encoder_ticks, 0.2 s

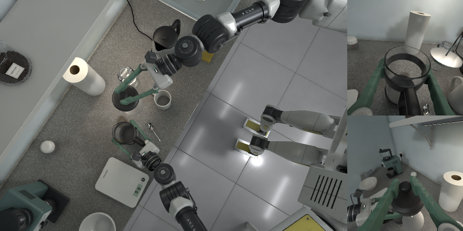R joints 115 -8 -81 52 -19 -7 -98, 797 279 336, 55 79 -26, 82 -57 0, 24. L joints -52 125 39 94 22 -18 -81, 784 389 132, 90 -28 -34, -30 -95 0, 88. Torso joints 436. Camera 579 353 1012, 6 -13 -99, -90 -44 0
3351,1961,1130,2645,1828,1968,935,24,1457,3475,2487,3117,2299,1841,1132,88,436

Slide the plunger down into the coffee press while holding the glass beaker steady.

3396,1955,1153,2642,1785,1957,963,0,1459,3508,2497,3137,2286,1795,1144,77,436
